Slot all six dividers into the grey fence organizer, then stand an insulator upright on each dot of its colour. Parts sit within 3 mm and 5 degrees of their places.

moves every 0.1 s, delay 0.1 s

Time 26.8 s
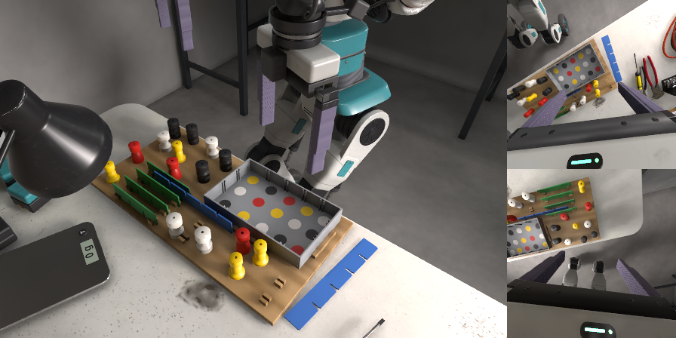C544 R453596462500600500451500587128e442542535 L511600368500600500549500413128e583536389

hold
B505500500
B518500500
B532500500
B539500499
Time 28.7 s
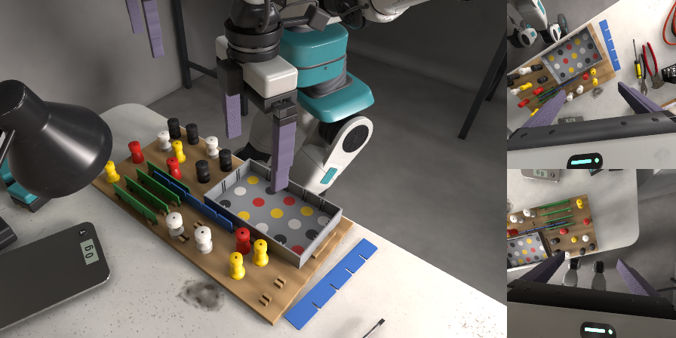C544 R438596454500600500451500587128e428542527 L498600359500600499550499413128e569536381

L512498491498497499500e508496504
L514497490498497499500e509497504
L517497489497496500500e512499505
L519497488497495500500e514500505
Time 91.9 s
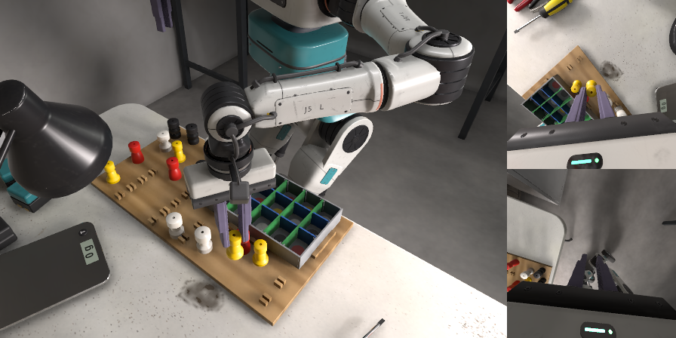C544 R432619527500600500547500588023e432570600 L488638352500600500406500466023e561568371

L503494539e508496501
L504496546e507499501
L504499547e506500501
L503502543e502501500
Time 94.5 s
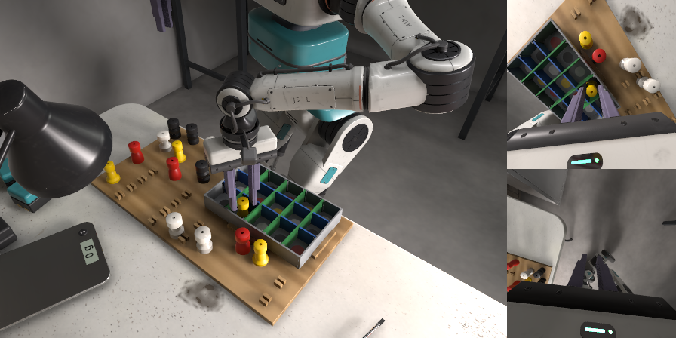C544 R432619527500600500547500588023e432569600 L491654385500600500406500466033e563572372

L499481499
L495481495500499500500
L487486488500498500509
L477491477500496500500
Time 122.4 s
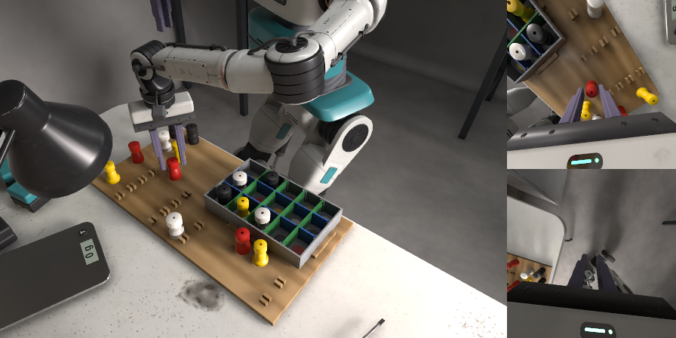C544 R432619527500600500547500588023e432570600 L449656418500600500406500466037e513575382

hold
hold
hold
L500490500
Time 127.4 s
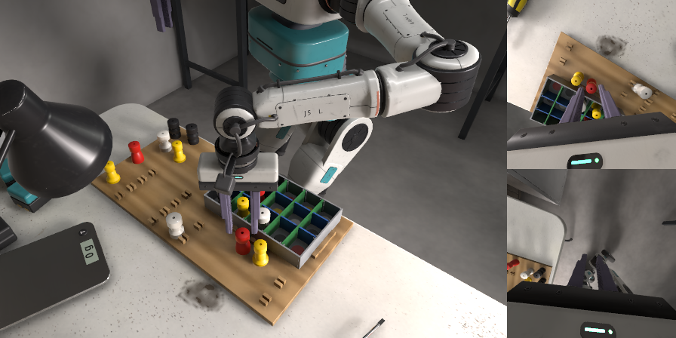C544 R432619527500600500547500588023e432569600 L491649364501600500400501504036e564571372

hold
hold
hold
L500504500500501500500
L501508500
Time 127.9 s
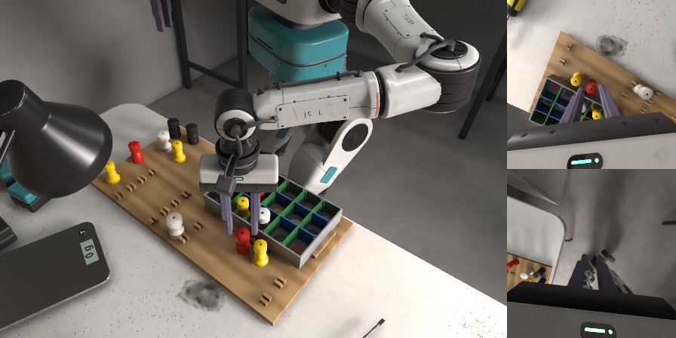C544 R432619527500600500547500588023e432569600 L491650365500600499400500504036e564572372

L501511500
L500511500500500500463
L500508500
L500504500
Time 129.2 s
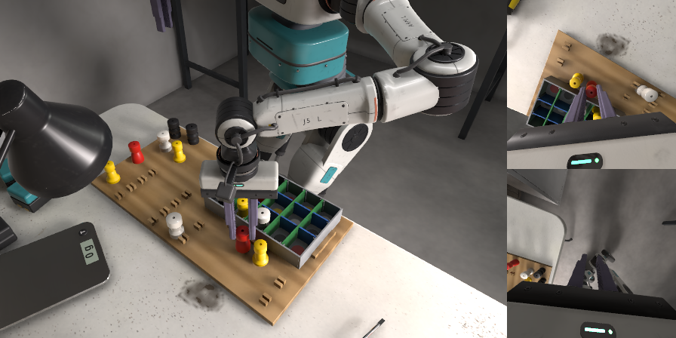C544 R432619527500600500547500588023e432569600 L491652365500600499400500505026e564573372

L501458500500499500500
L508467499
L517482499501498500500
L532491497501495500500
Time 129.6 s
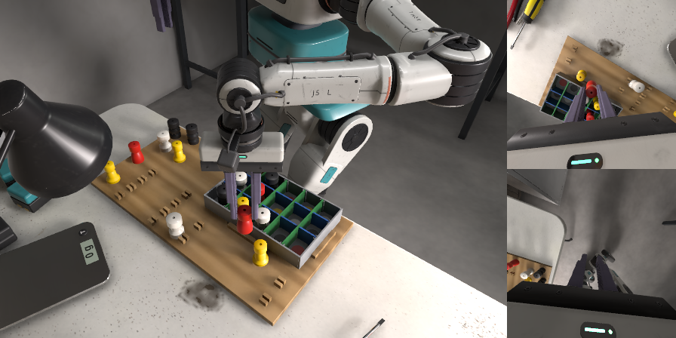C544 R432619527501600500547500588023e432569600 L493637364500600499400500504026e567570372

L544494496500494500500
L547498497500494500500
L542502497500494499500
L530505497500496499500e524505512
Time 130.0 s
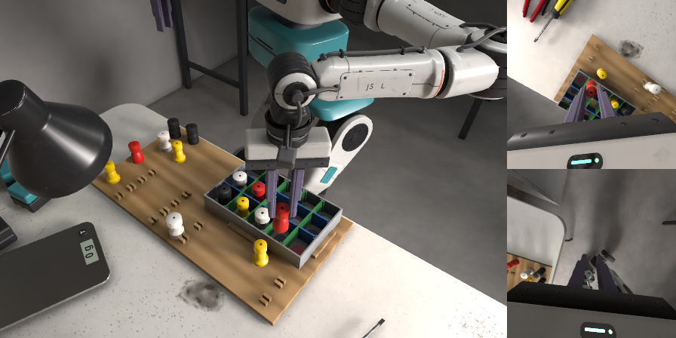C544 R432619527500600500547500588023e432569600 L512636363499600499400499495026e584570377

L518507498500498499500e514505507
L508508500e506503503
L502507500e502500501
L500504500e500500500
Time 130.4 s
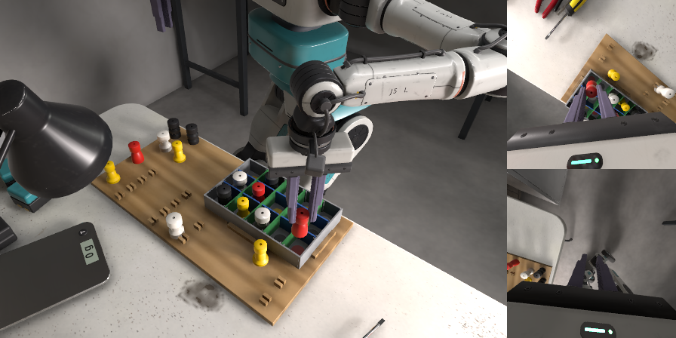C544 R432619527500600500547500588023e432570600 L518639362500600499400500492026e591571381

Le500500500
hold
hold
L500508499
L500517499
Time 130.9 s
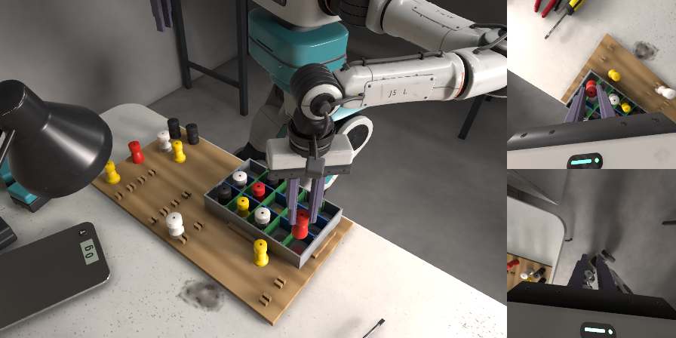C544 R432619527500600500547500588023e432570600 L518639362500600499400500492026e591571381

L501523499
L501526500
L500523500500499501500
L500518500500499501510
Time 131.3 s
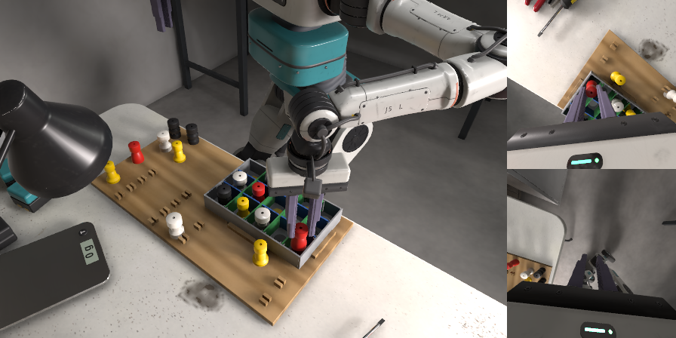C544 R432619527500600500547500588023e432570600 L519650362501600500400501492026e590572380

L500511500500500500500
L500505500
hold
hold
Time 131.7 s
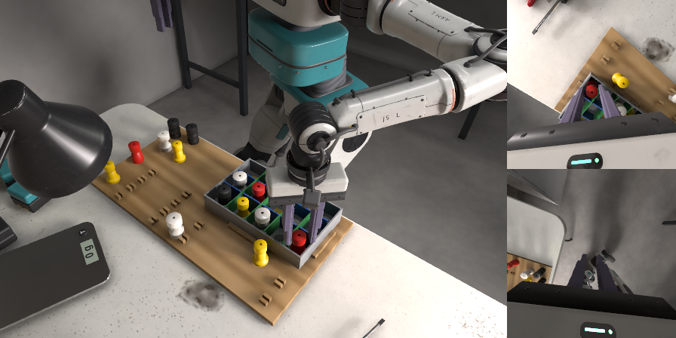C544 R432619527500600500547500588023e432570600 L518654362500600500400500491036e590572380

hold
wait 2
L500490500
L498481500
L490480498500504500500
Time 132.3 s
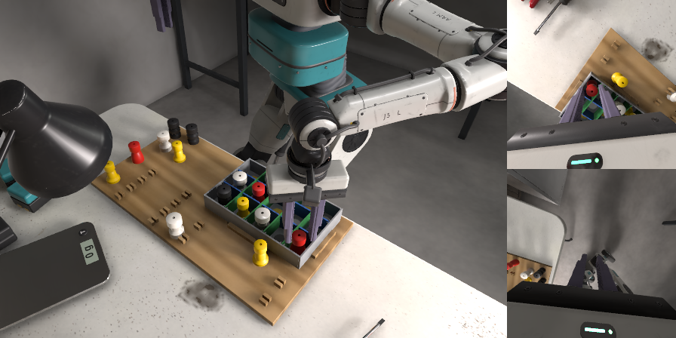C544 R432619527500600500547500588023e432570600 L518651362500600500400500491036e590572380

L480485496500508500500
L467492492500513500500
L460499491500516500500
L466505493500513500500
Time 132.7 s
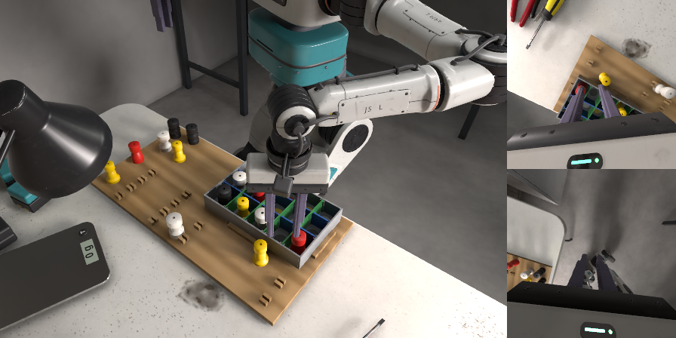C544 R432619527500600500547500588023e432570600 L508646359500600500400500506036e583572377

L478509496500508500500
L490510498500504500500
L497508499
L500504499
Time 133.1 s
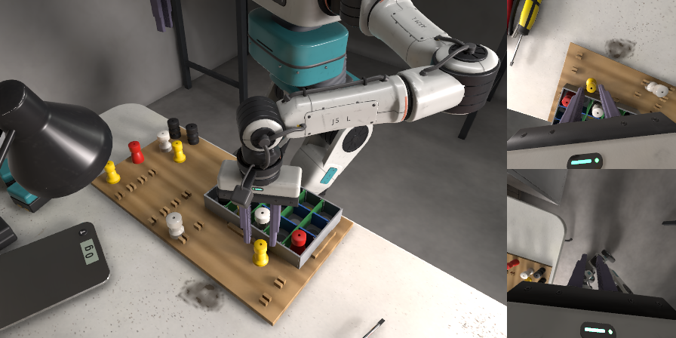C544 R432619527500600500547500588023e432570600 L499649358501600500401501517036e572573373

hold
hold
hold
L501504500
L501509501
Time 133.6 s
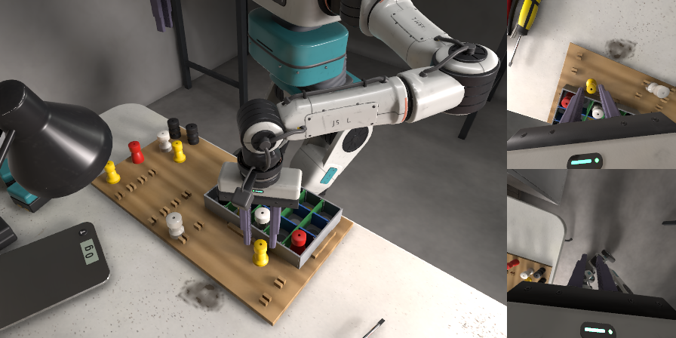C544 R432619527500600500547500588023e432570600 L499650358500600500401500517036e572574373

L500511501
L500511500500500500464
L500508500
L500505500
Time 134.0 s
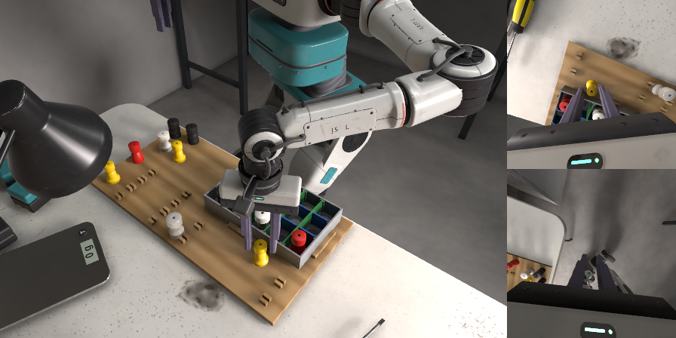C544 R432619527500600500547500588023e432570600 L500655358500600500401500517036e572574373

hold
hold
hold
hold
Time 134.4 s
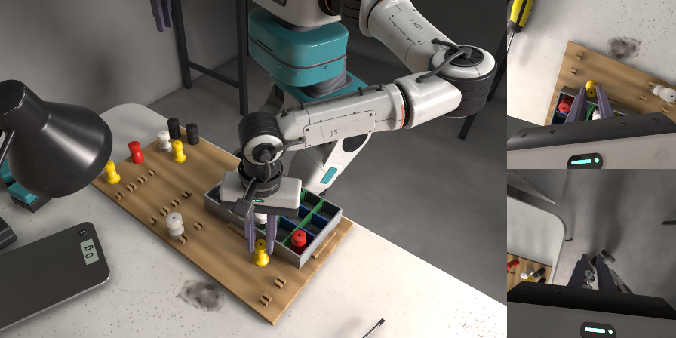C544 R432619527500600500547500588023e432570600 L500656358500600500401500517023e572575373

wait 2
L500489500
L500477500
L499465500
Re501500500 L500459502e503490501
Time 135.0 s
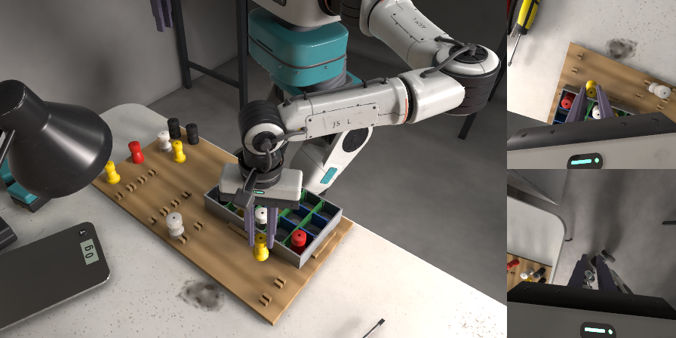C544 R432619527500600500547500588023e432570600 L500649358500600500401500517023e573574373

L503468509500498500500
L506483519500496500500
L511492534500492500500
L515494547500488500500
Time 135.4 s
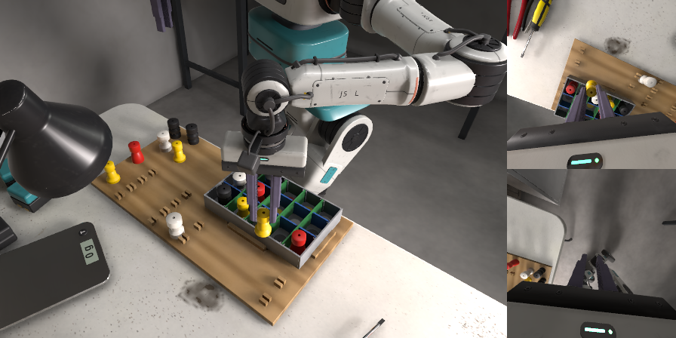C544 R432619527501600500547500588023e432570600 L501637364500600499401500512023e575571374

L516498550501487499500
L515502545501488499500
L510505532501491500500
L506507520501495500500
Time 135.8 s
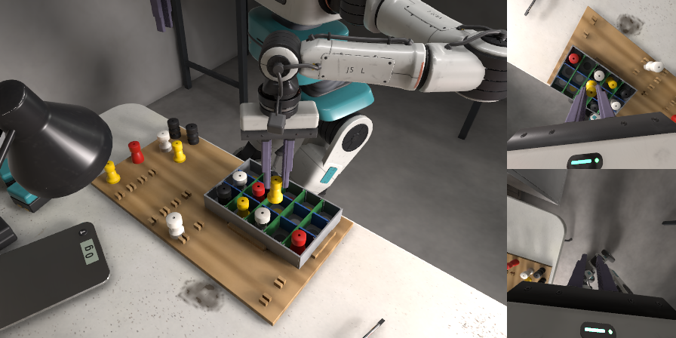C544 R432619527501600500547500588023e432570600 L508637384500600499400500494023e582570377

L503508509
L501507502
L500504500
L500502500
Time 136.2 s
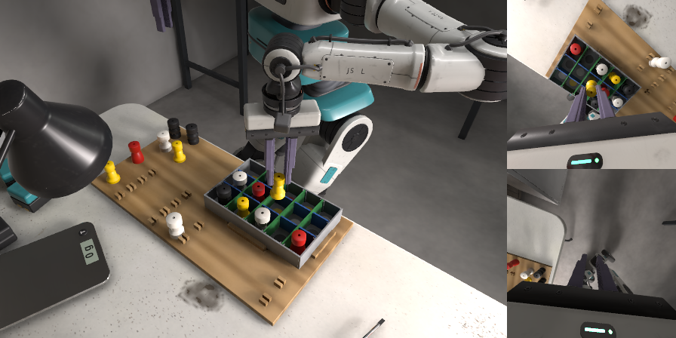C544 R432619527500600500547500588023e432570600 L509640387500600499400500491023e583571377

hold
hold
L500508500
L501516499
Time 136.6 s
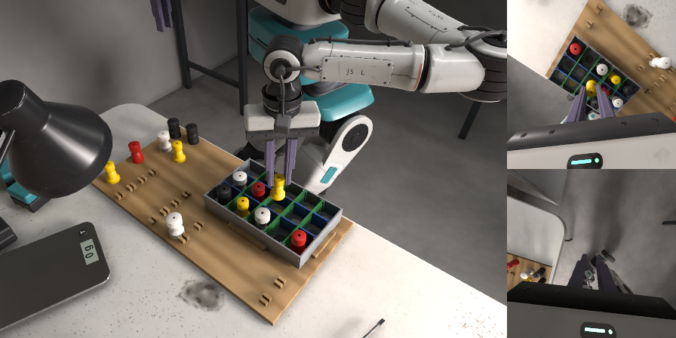C544 R432619527500600500547500588023e432570600 L509640387500600499400500492023e583571377

L500523499
L500526500
L500523500
L500518499500500500510
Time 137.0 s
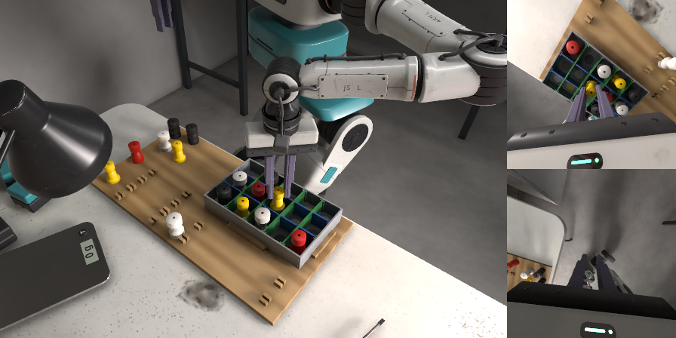C544 R432619527500600500547500588023e432570600 L509650387501600500400500492023e583572377

L500511500
L500505500
hold
hold
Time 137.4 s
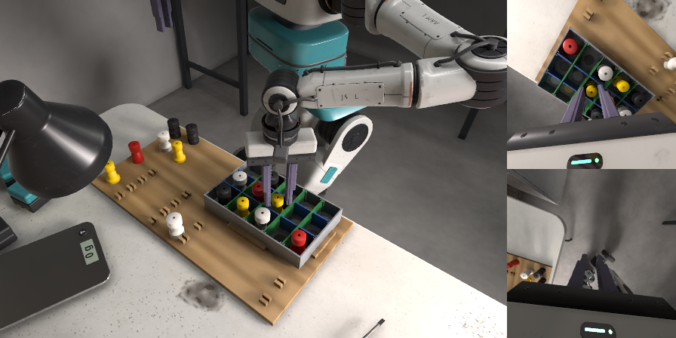C544 R432619527500600500547500588023e432570600 L509655387501600500400501492033e582573376

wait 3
L500489500
L499480500500499500500
L492482499500498500500
L482488496500496500509
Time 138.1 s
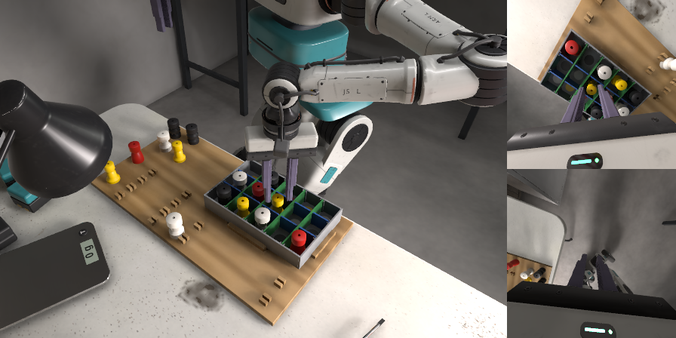C544 R432619527500600500547500588023e432570600 L509650387500600500400500491033e583572377

L466492492500493500500
L453494489500490500500
L446496488500489500500
L443498487500488500500
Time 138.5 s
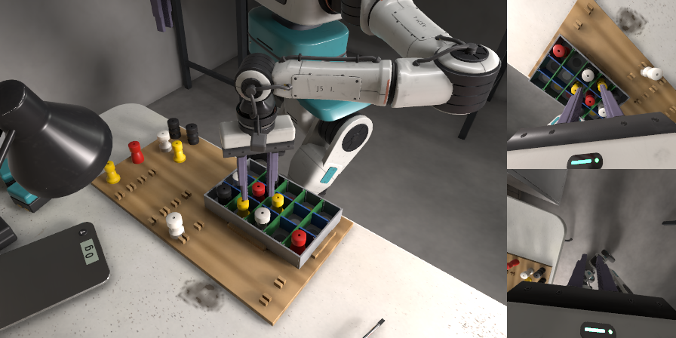C544 R432619527500600500547500588023e432570600 L496646384501600500402501481042e569574373

L442500486499488501500e444503498
L443501487499488501500e446501502
L449503488499489501500e452502505
L457506489499491501500e459503507
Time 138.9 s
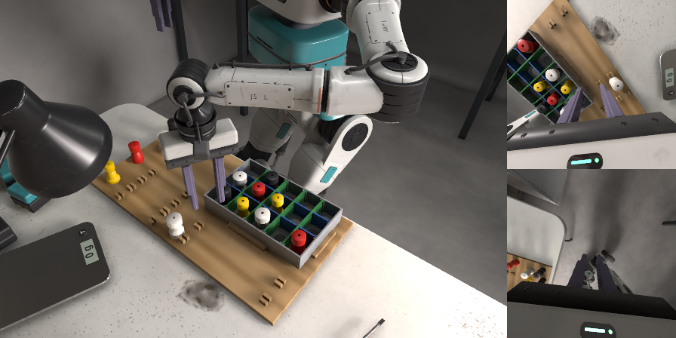C544 R432619527500600500547500588023e432569600 L470645379501600500407501464042e545576372

L469507491499494501500
L481508495499496501500
L492508497
L498507498
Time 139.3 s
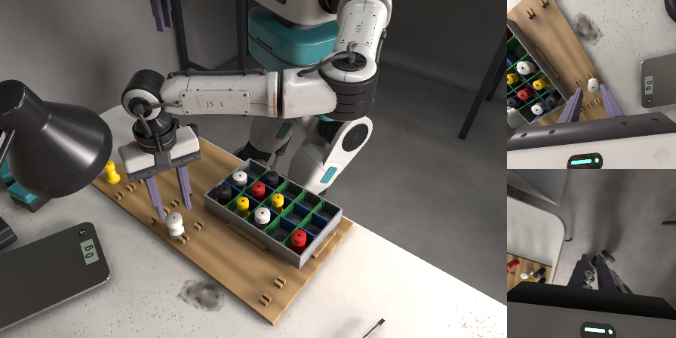C544 R432619527500600500547500588023e432570600 L456648375501600500411501454042e531577375

hold
hold
hold
L500504500
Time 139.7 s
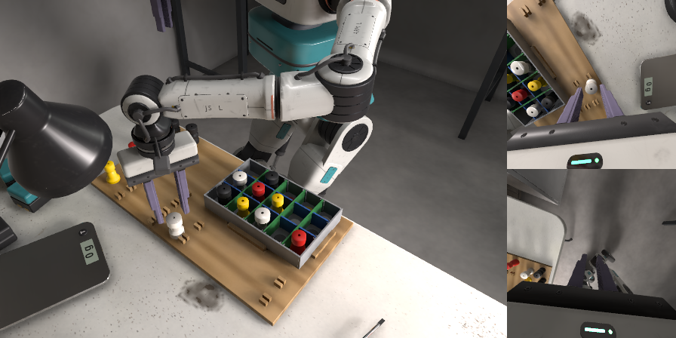C544 R432619527500600500547500588023e432570600 L455650375500600500411500454042e530578375

L501509501
L501512501
L500512500500500500460
L500508499500500500460
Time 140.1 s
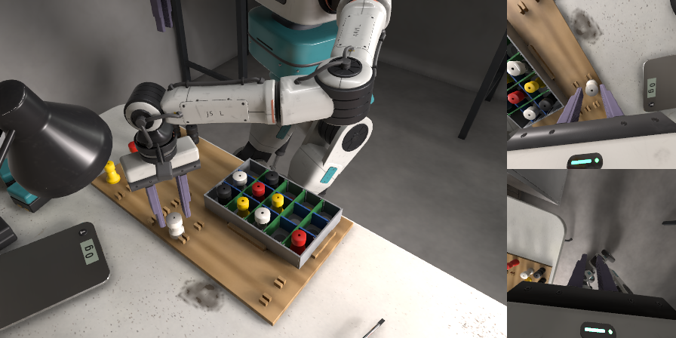C544 R432619527500600500547500588023e432570600 L456654375500600500411500454042e531579375

L500504500500500500460
L500502500500500500467
hold
hold
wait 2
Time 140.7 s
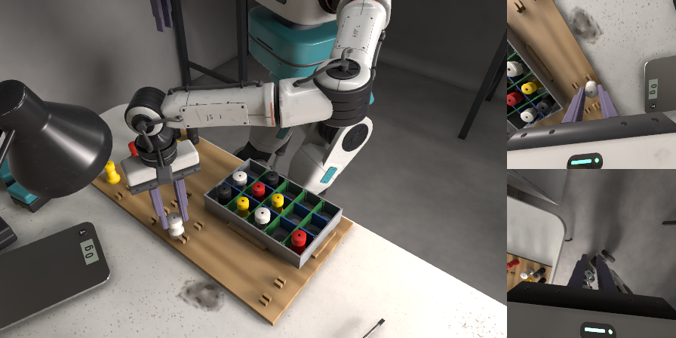C544 R432619527500600500547500588023e432570600 L456655375500600500411500454031e530580375

hold
L500491500
L500479500
L500463500
L501457501
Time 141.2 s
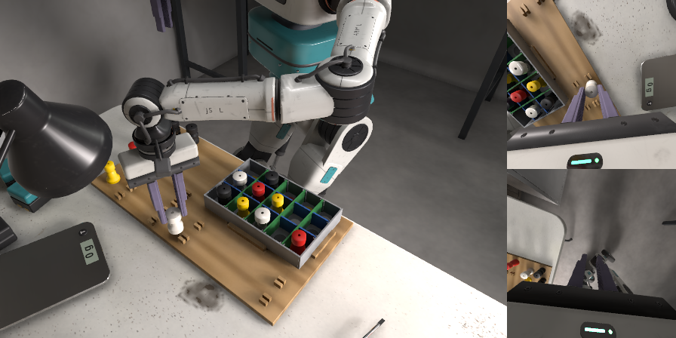C544 R432619527500600500547500588023e432570600 L456649375500600500411500454031e531579375

L507468501
L517485501
L532493502e530495493
L545494503e544493492
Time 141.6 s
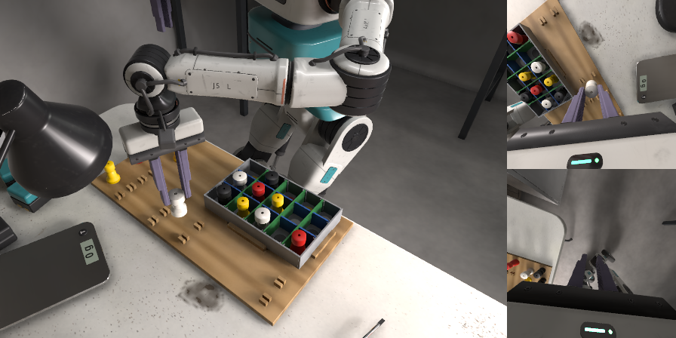C544 R432619527501600500547500588023e432570600 L461638375500600499411500454031e534574373

L551495504
L553497505
L554498505
L555499504
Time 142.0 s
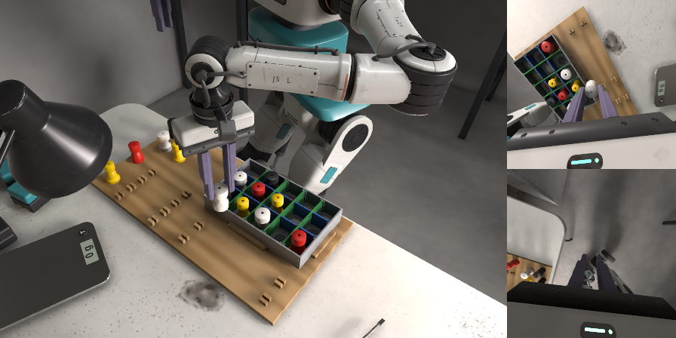C544 R432619527501600500547500588023e432570600 L483636377499600499411499454031e556572371

L555500504
L554501504
L549503504
L542504504
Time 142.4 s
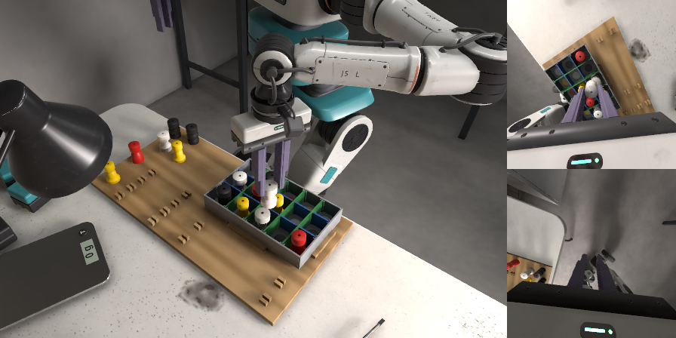C544 R432619527501600500547500588023e432570600 L507636379499600499411499454031e580571376

L530504503
L518505501
L508507500
L502506500
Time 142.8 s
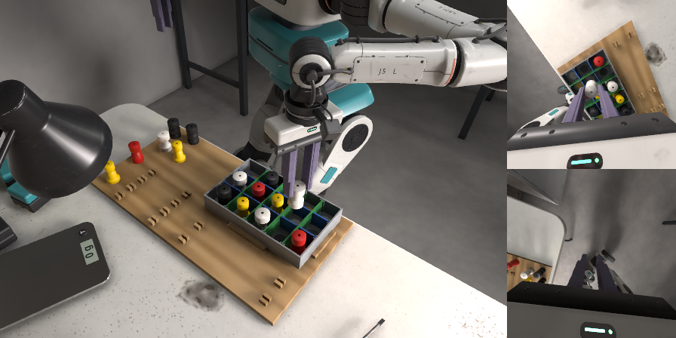C544 R432619527501600500547500588023e432570600 L518638380500600500411500454031e593570382

L500503500
L499501500
hold
hold
L500508499
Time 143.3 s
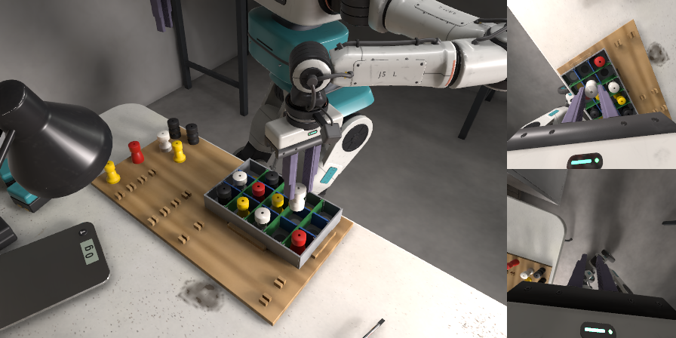C544 R432619527500600500547500588023e432570600 L518639380500600500411500454031e593570382

L500517499
L501523500
L500525500
L500523500
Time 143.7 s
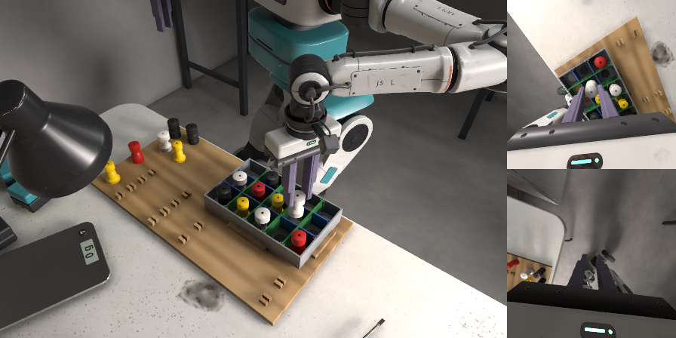C544 R432619527500600500547500588023e432570600 L518646379500600500411500454031e593570382

L500518500500500500510
L500511500500500500509
L500505500
hold
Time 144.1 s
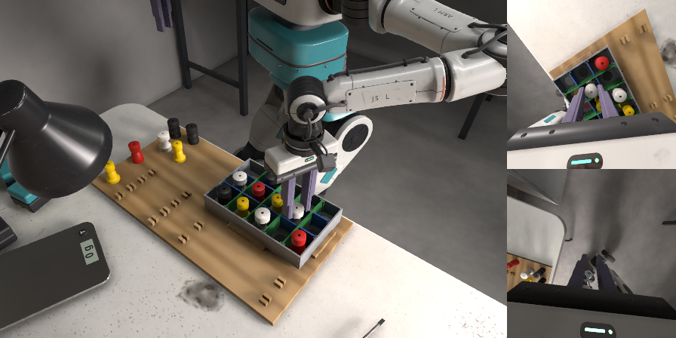C544 R432619527500600500547500588023e432570600 L518654379500600500411500454040e592570381

hold
hold
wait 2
L500490500
L499481501
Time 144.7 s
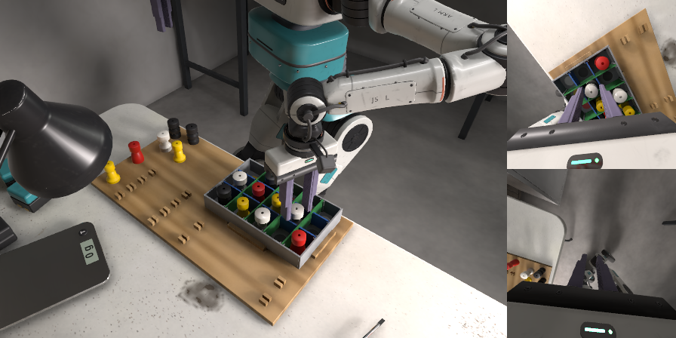C544 R432619527500600500547500588023e432570600 L518654379500600500411500454040e592570381

L493483506
L485490512
L470493523
L458494532500500500495
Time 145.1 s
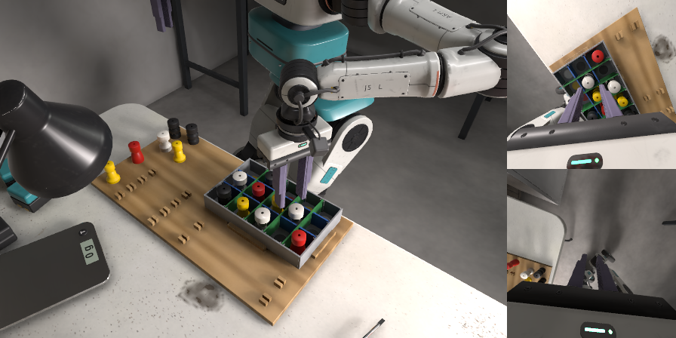C544 R432619527500600500547500588023e432570600 L514647383500600500411500454040e590571380

L452496538e442507480
L450497540e435505484
L449498540e432505490
L450499540e432505497
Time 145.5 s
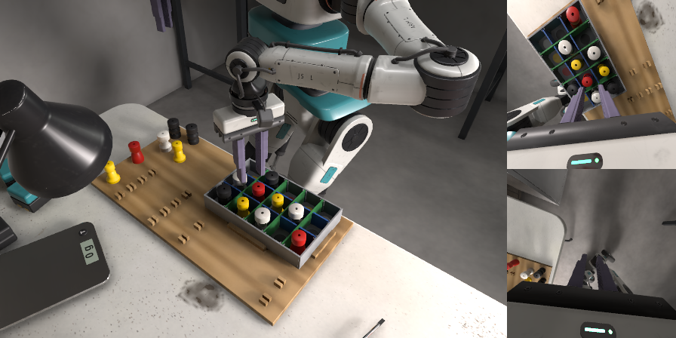C544 R432619527500600500547500588023e432570600 L493646400501600499411500454035e565574372

L449500540
L449501540
L449502540
L450503540
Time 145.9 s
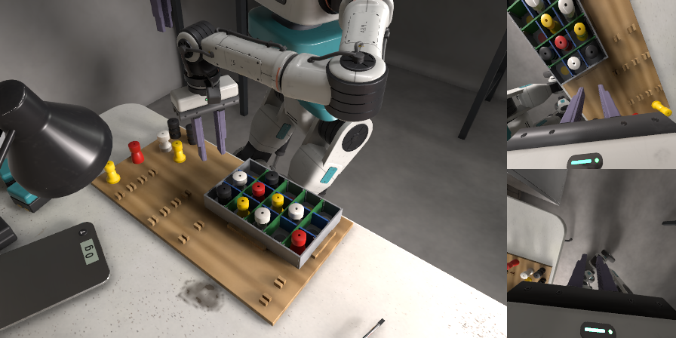C544 R432619527500600500547500588023e432570600 L470645418501600499411501454035e534576374

L455504536e448502524
L461505530
L472505521
L483506513
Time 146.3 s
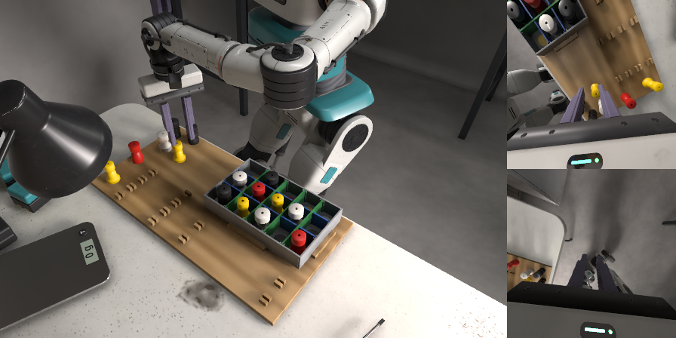C544 R432619527500600500547500588023e432570600 L452647433501600500411501454035e511578384

L493507506
L498507501
hold
hold
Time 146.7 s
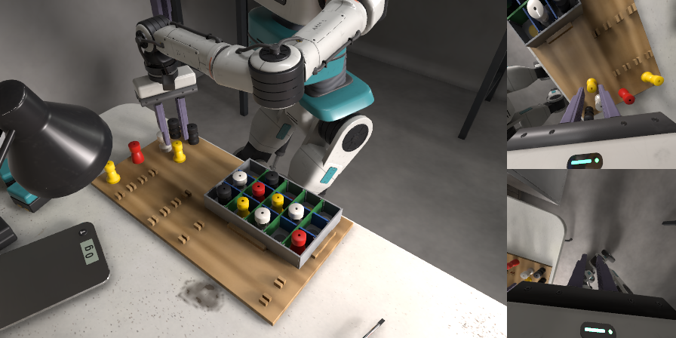C544 R432619527500600500547500588023e432570600 L449650435501600500411500454035e506580387

hold
L500504500
L500509500
L500511500
L500511500500500500465
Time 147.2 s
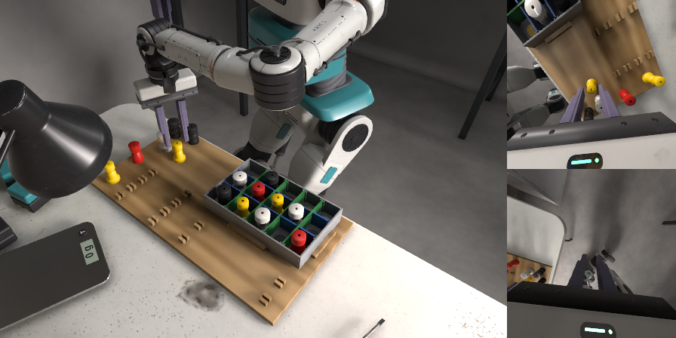C544 R432619527500600500547500588023e432570600 L449652435500600500411500454035e507581387

L500508500
L500505500
hold
hold
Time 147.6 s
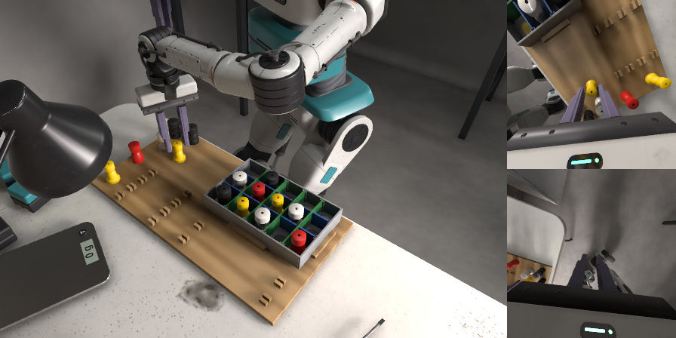C544 R432619527500600500547500588023e432570600 L449655435500600500411500454035e507583388

hold
hold
hold
L500490499
L500478499
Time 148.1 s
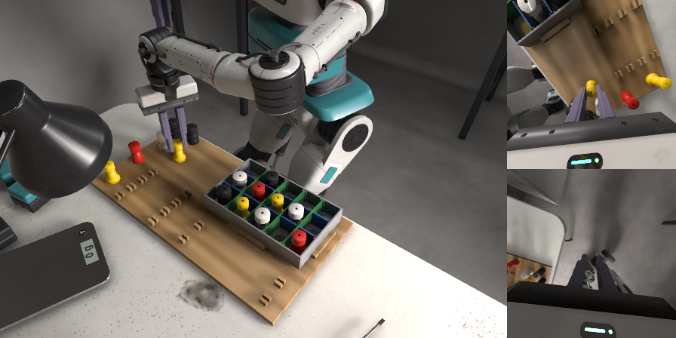C544 R432619527500600500547500588023e432570600 L449655435500600500411500454023e507583388

L500465500
L501459500
L507469497500502500500
L516485493500504500500e512489491
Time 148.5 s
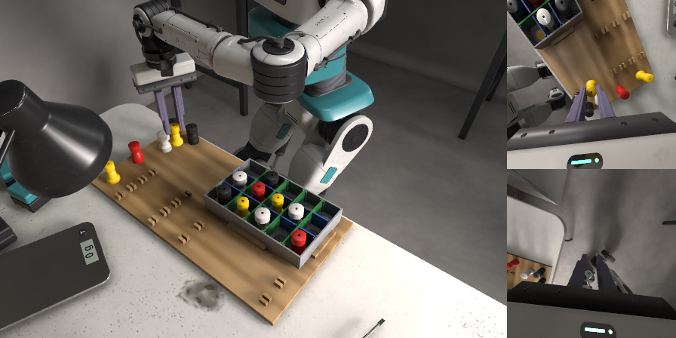C544 R432619527500600500547500588023e432570600 L449640434500600500411500454023e507577387

L530493487500507500500
L541494482500510500500
L548496479500511499500
L550497479500512499500
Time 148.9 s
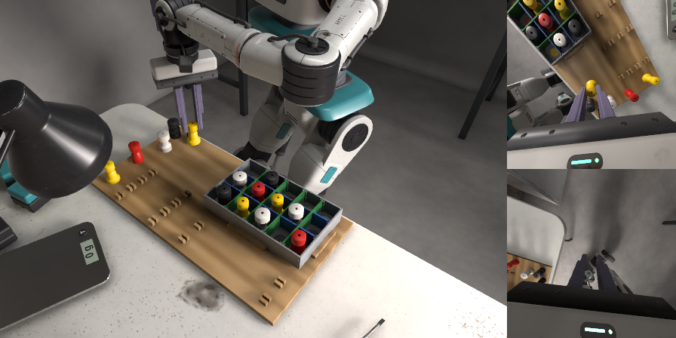C544 R432619527501600500547500588023e432570600 L464637428499600500406499465023e518573380

L551499479500512499500
L551501478500512498500
L546502480500511498500
L538503483500509499500
